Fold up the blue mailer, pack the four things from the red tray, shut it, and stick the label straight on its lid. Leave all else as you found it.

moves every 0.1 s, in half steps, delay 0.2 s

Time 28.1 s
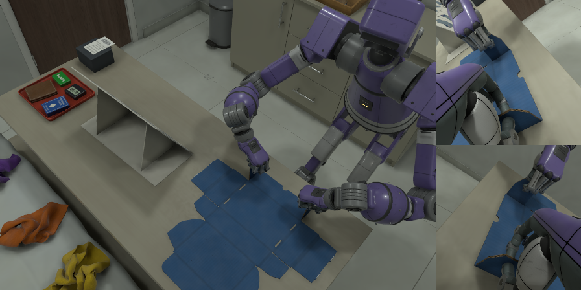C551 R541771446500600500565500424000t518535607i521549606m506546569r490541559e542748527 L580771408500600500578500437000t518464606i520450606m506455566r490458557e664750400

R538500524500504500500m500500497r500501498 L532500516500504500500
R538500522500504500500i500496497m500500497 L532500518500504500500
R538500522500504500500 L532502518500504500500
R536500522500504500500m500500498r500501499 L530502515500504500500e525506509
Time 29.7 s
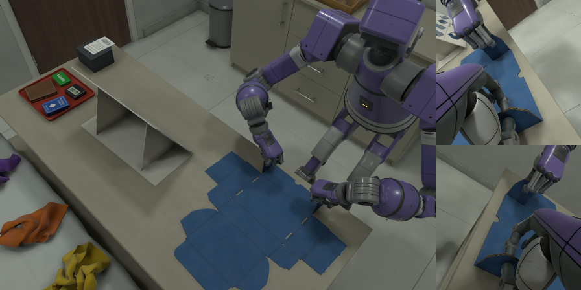C551 R552771453500600500562500421001t518533607i522552606m506545563r490543556e546751537 L590771413500600500575500434001t518466606i520447606m506455564r490457556e673751402

Rt498488500i497517501m500500506r500497507 Lt499513502i497483501m500500506r500502506
Rt498490501i496515501m500500503r500499506 Lt498510500i497486501m500500504r500501506
Rt499495499m500500504r500500504 Lt499505499m500500504r500501505
Rt500499499i497504500m500500504 Lt500501499m500500504
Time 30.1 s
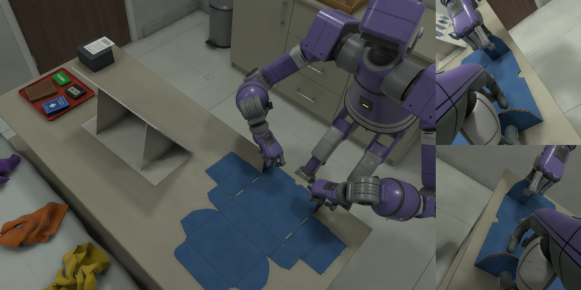C551 R552771453500600500562500422023t516520607i520571608m506544568r490540563e546751537 L590771413499600500575500434023t517480607i517429607m506455568r490460562e673751402

R500502500m500500505 L500500500m500500505r500500502
R500490500m500500506r500500501e501502492 L500488500m500500506
R498474500i499500500m500500507 L500474498m500500506
R500464500m500500506 L500464498m500501505
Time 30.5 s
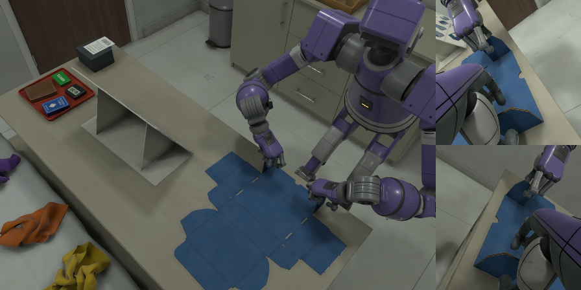C551 R552770454500600500562500422025t516519606i517575608m506544572r490540565e546751536 L590770414500600500575500434025t516481606i516426608m506456572r490460566e673750402

R500460500m500500501 L500460500m500501501
R500462500m500500498 L500462502m500500499
R500466500 L500466500m500500498
R500480500 L500480500
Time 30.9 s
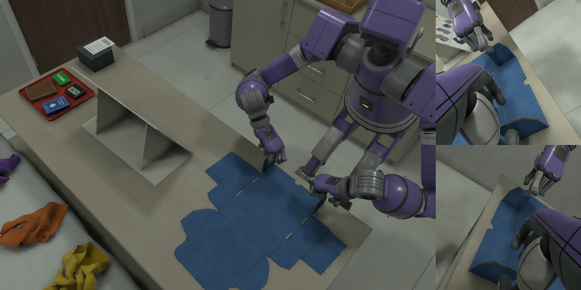C551 R552761454500600500562500421025t516519606i516575608m506544575r490540566e543749534 L590761413500600500575500434025t517481606i516426608m506456575r490460566e671748399

R500492500
L500500500
hold
Li504506503
hold
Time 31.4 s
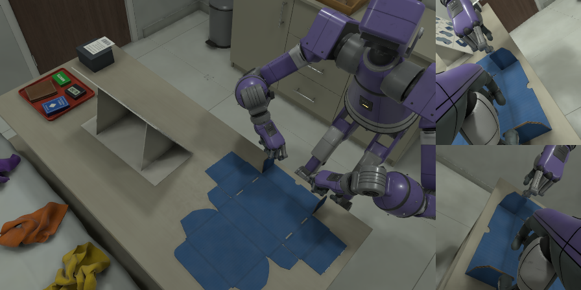C551 R552759454500600500562500421025t516519606i516575608m506544575r490540566e542748533 L590759413500600500575500434024t517481606i516426608m506457575r490460566e670747398

Li504512495
Li503512494
Li502511494
Li500510493
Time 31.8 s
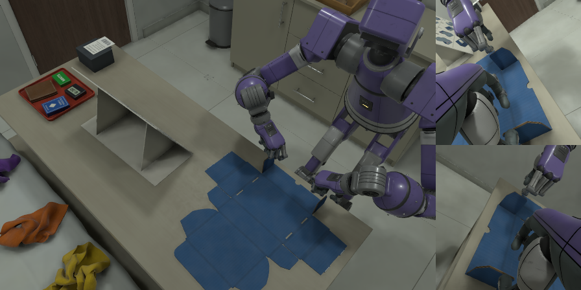C551 R552759454500600500562500422025t516519606i516575608m506544575r490540566e542748533 L590759413500600500575500434018t517481606i522438605m506457575r490460566e670747398

Li499510492
Li499509492
Li499508491
Li499507491
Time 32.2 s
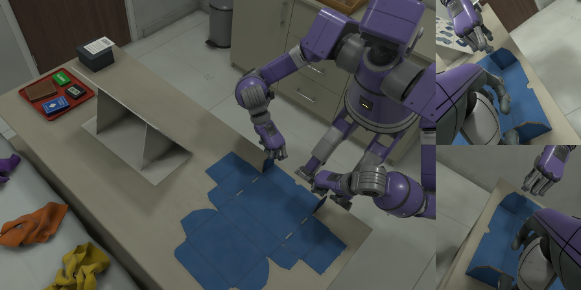C551 R552759454500600500562500422025t516519606i516575608m506544575r490540566e542748533 L590759413500600500575500434012t517481606i521451596m506457575r490460566e670747398

Li499506491
Li499505491
Li500505490
Ri504494503 Li500504490
